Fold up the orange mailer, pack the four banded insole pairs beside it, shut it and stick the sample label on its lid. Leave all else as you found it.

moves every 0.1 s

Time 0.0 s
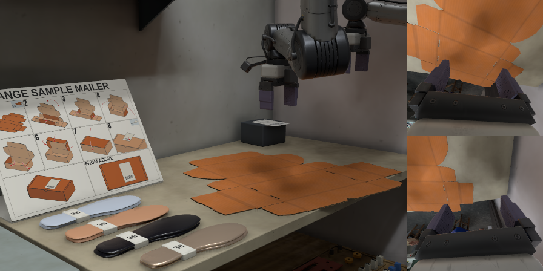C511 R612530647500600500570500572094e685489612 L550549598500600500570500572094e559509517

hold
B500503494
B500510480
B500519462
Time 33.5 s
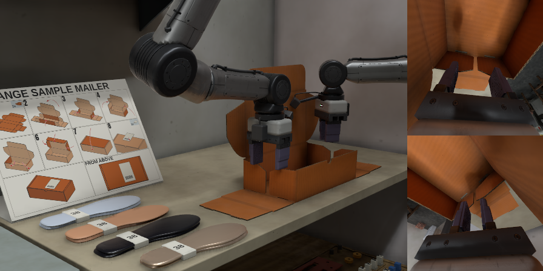C511 R586573604499600500479500598023e666517585 L539578553500600500572500431063e482514498

R507503496500555500500
R503506498500555500500
R500509500500551499500
R499521502500533499500
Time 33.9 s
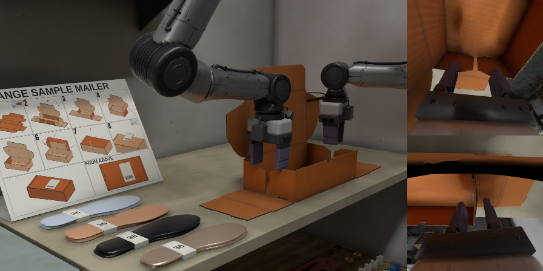C511 R589575603500600500561500579034e662521567 L539578553500600500572500431063e482514498

R498534503500513500486
R498538502
R498533499500499500466
R499519498
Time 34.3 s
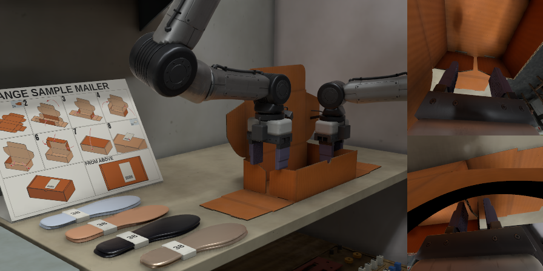C511 R588589603500600500570500572030e657523565 L539578553500600500572500431063e482514498

hold
hold
R501500500
hold
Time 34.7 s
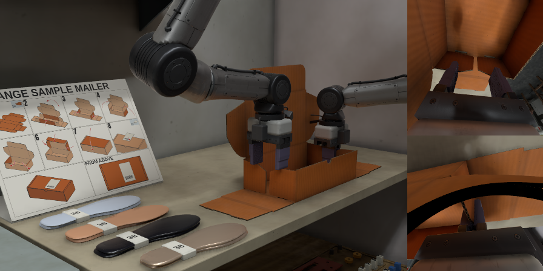C511 R587591603500600500569500572003e656523565 L539578553500600500572500431063e482514498

hold
L500500500
L501492500
L500481499
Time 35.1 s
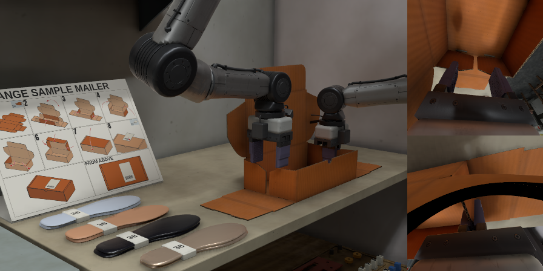C511 R588591603500600500569500572003e656523565 L539576553500600500572500431064e482514498

L495475495500498500500
L480483481500486500500
L467496466500472500466
L459509456500461500500
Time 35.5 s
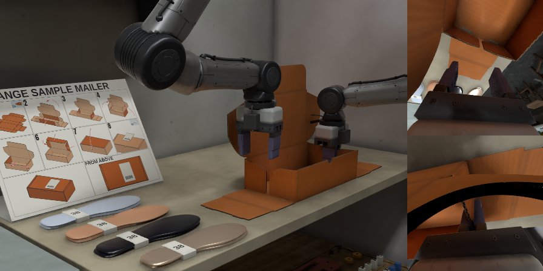C511 R588591604500600500569500572003e656523565 L532570546500600500584500446064e477509488

L458517457500456500500
L460525461500454500500
L463531463500454500500e497481460
L466532465500455500500
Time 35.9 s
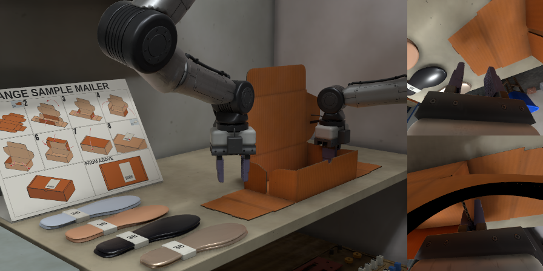C511 R588591603500600500569500572003e656523565 L514581527500600500599500515038e474501467

L469529469500455500500
L475524475500455500500
L482518482500457501500
L490510491500472501500
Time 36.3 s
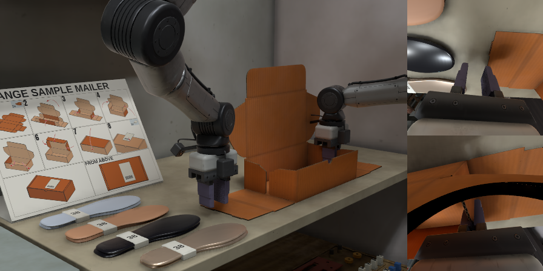C511 R588591603500600500569500572003e656523565 L505590518500600500572500570030e478497457

L497504497500489500500
L499500500
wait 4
R499501500
hold
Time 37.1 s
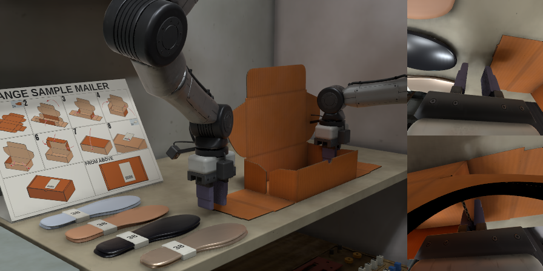C511 R588591603500600500569500572003e656523565 L505590518500600500569500572030e479497455

hold
L501510500
L502519500
L503518500
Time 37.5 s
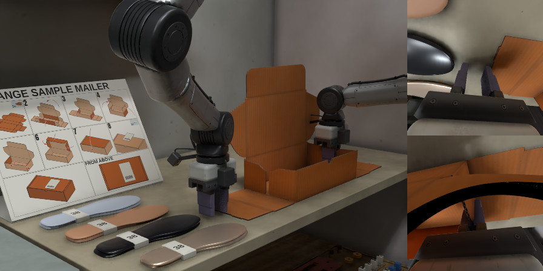C511 R588591603500600500569500572003e656523565 L505595518500600500569500572030e481499456

L502509501
L504503505
L507500508
L508493507
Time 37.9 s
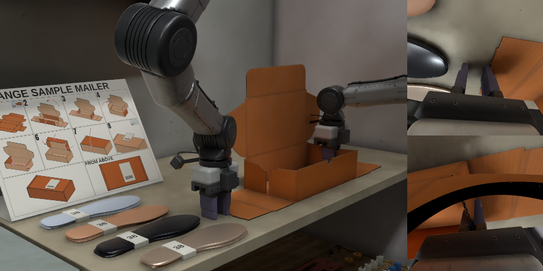C511 R588591604500600500569500572003e656523565 L507596519500600499569501572029e483502458

L506485505
L505480505
L506480506
L509480508
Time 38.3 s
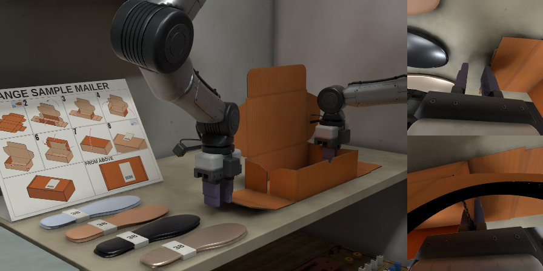C511 R588591604500600500569500572003e656523565 L508589521500600499569501572028e481500457

L511479511e497499503
L514480513e499502505
L515482515
L516487515
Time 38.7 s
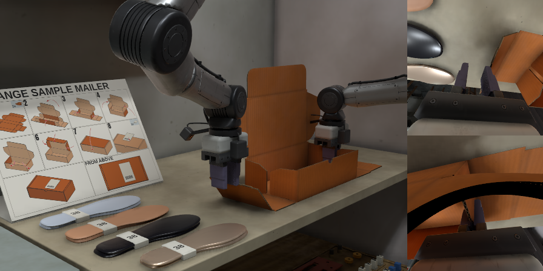C511 R588591604500600500569500572003e656523565 L512581524500600499569501572029e481500458

L513491513
L502495502
L489499489
L478509477
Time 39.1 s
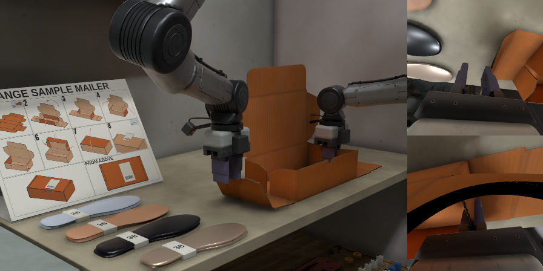C511 R588591604500600500569500572003e656523565 L512579525500600500569500572029e480500458

L475519475
L482528481
L492532491501500499500
L503529501505500494500
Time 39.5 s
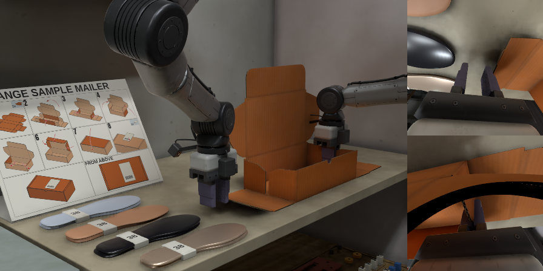C511 R587591603500600500569500572003e656523565 L506589518501600500569499572030e479497455

L508519508511500489500
L512501513516500485500
L516487516517500483500
L521481521516500485500e489491500
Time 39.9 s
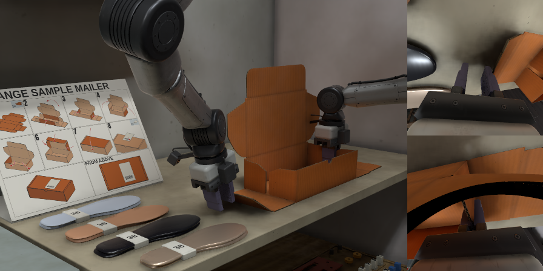C511 R588591603500600500569500572003e656523565 L511590523522595522566469569029e478496454

L524482524512500488515
L523481523507500493500
L521480520502500497531
L522476522
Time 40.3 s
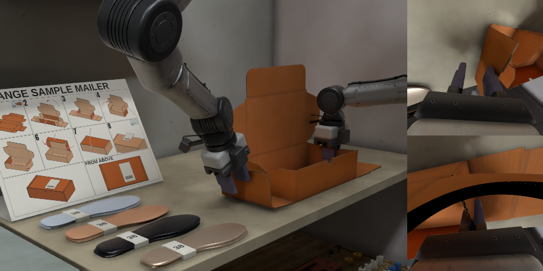C511 R588591603500600500569500572003e656523565 L518583531529591530563458565036e477496455

L525474525
L527479526
L526488525
L525498525
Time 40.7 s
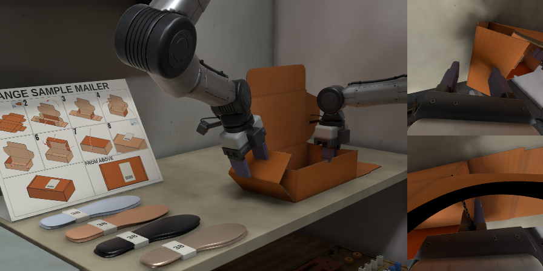C511 R588591603500600500569500572003e656523565 L529575543530591530563458566060e482502459

L526504526
L526508526498500502500
L525509525495500505500
L520509520490500510500
